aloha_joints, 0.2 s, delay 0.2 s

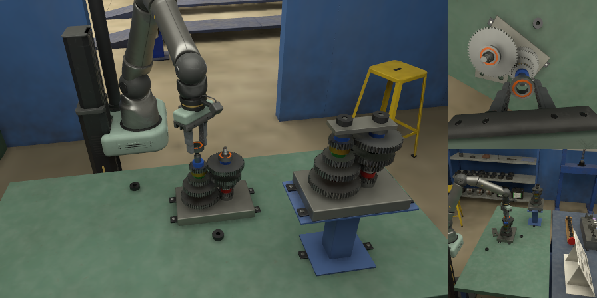R joints 49 22 -25 95 10 66 -28, 225 -474 229, 0 0 -100, -76 -65 0, 41. Torso joints 477. Base. Camera 170 -1362 797, 12 83 -55, 99 -16 -2
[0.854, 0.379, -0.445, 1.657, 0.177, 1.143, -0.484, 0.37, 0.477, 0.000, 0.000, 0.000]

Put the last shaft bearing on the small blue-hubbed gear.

[0.858, 0.404, -0.438, 1.694, 0.192, 1.083, -0.494, 0.28, 0.477, 0.000, 0.000, 0.000]
